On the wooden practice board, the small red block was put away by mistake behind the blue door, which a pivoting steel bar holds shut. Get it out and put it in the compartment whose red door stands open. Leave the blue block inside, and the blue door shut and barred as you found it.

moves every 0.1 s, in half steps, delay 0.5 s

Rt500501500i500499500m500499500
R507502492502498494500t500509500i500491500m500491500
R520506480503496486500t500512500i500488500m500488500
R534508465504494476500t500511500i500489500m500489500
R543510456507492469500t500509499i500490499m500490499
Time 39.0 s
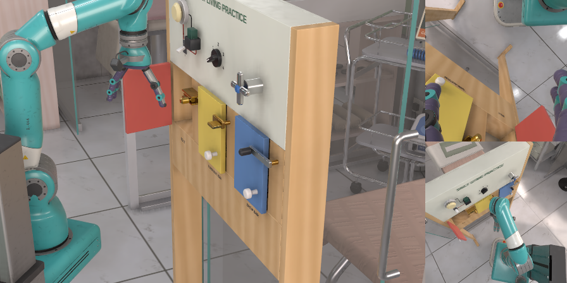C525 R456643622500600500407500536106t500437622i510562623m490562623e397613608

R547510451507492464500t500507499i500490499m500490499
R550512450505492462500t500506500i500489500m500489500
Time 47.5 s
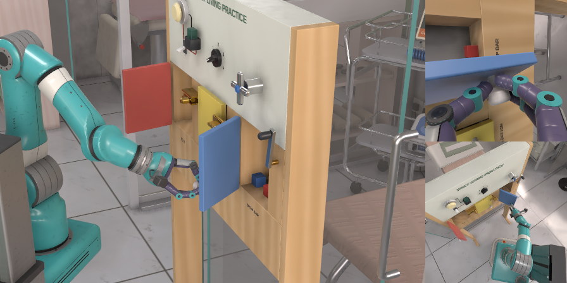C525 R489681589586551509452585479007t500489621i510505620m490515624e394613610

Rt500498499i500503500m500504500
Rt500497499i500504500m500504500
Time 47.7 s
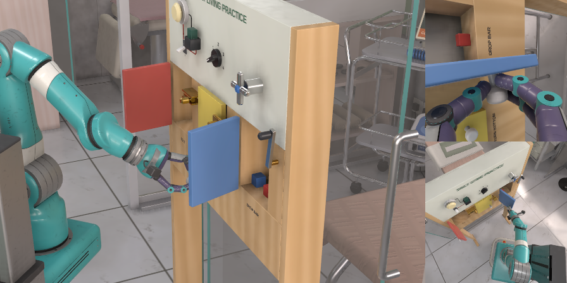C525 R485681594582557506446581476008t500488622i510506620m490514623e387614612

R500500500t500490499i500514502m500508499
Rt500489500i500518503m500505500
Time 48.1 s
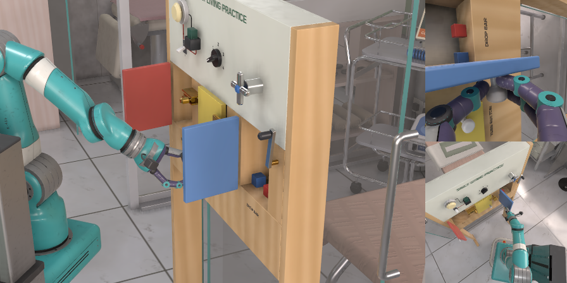C525 R484681598580559505444579475011t500486623i510507620m490516624e384615613

Ri500501501
R496498499498498499500
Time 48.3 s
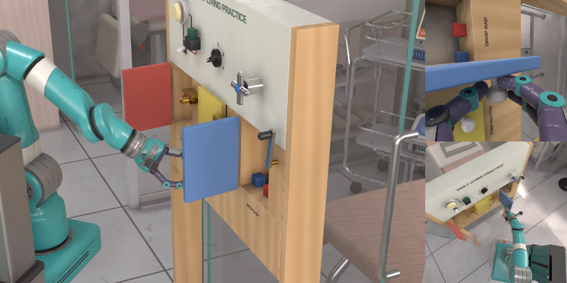C525 R484681598580559505444579475014t500484622i510508620m490518624e384614613

R481490489492490499500
R463484478485482501500
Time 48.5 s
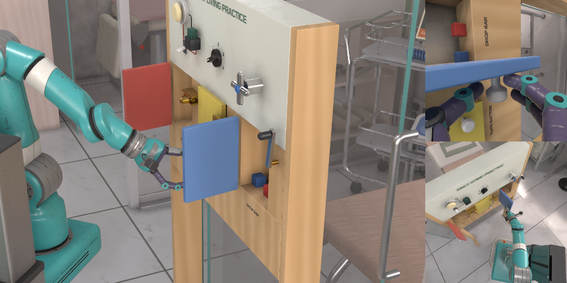C525 R484681598580559506444579474030t500477622i510520622m490523623e384615613

R453482470480476501500
R455484467478474503500
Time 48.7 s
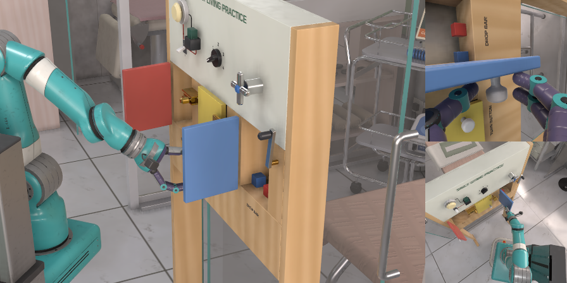C525 R484681598580559506444579475034t500475622i510523622m490523623e384614613

R467488461476474502500
R485492454475474499500
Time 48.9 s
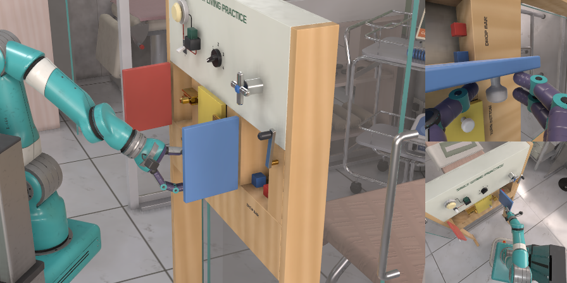C525 R483680597580559506444578473033t500475622i510523623m490523623e383615614

R504498446475474499500
R516502444475474498500
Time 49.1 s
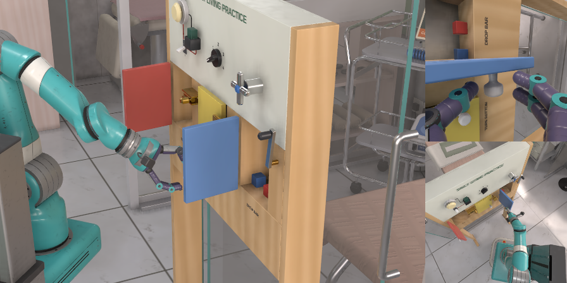C525 R480679596580559508446577466033t500475622i510523623m490523623e381615615

R523504447477474498500
R526504452476474496500
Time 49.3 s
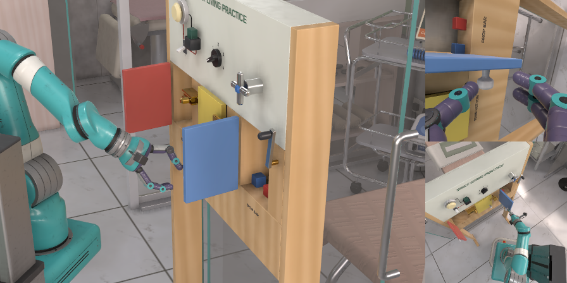C525 R475677592579561510449574456033t500475622i510523623m490523623e380616619

R531504462477474494500
R534506472477476492500t500499501i500502500m500502500
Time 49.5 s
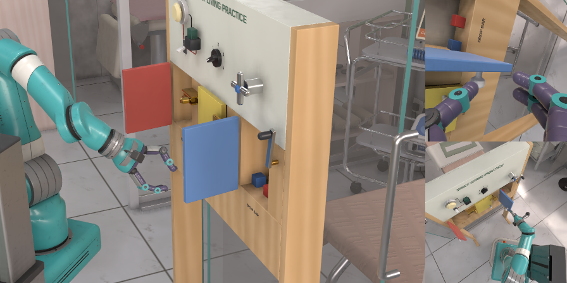C525 R473676588578561512454569445033t500475622i510523623m490523623e383616620

R537506486477476492500
R542508496476474489500
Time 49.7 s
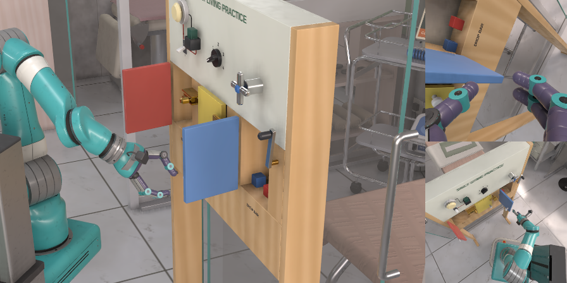C525 R475677580577562515462563432033t500475622i510523623m490523623e391614614

R545508505478474490500t500499500
R547508512479474488500
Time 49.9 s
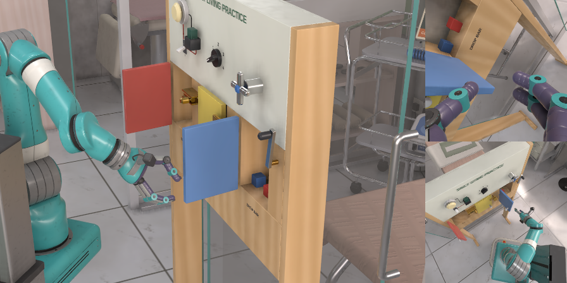C525 R478677575576563517470557424033t500475622i510523623m490523623e396613609

R547506517479476488500
R546508519479476488500
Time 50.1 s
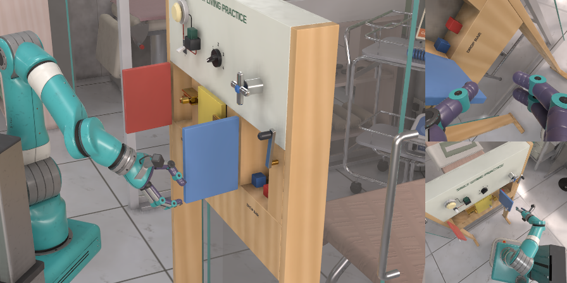C525 R480677573576562519477553419034t500475622i510523623m490523623e398613607

R545508523479474488500
R544508524477474487500
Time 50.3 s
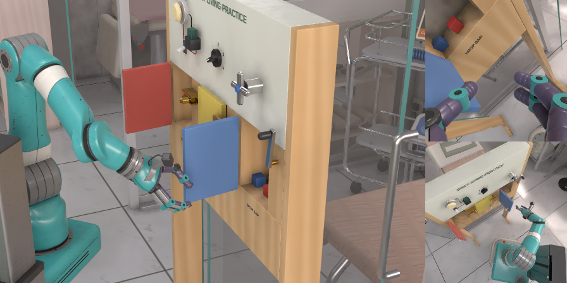C525 R485678573576561521486546412036t500474623i510524623m490525623e401614604

R547508528477474487500
R551510529479476488500
